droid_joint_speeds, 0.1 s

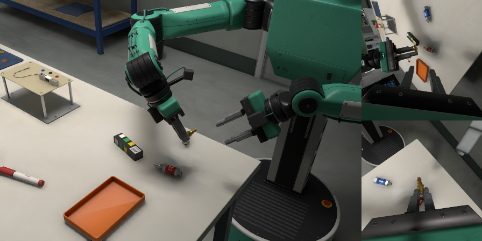R joints 84 39 -79 78 113 -87 73, 659 -179 965, -19 48 -86, 59 76 29, 12. L joints 92 29 -91 98 -89 37 69, 648 -65 1021, 29 -73 -61, 14 67 -73, 38. Torso joints 579. Camera 1352 205 1564, -71 -41 -57, -52 85 5

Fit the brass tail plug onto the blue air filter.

[0.04, -0.20, -0.02, -0.19, 0.24, 0.07, 1.43, 1.00, -0.01, -0.03, 0.01, -0.03, 0.00, 0.01, 1.02, 0.66, -0.004]
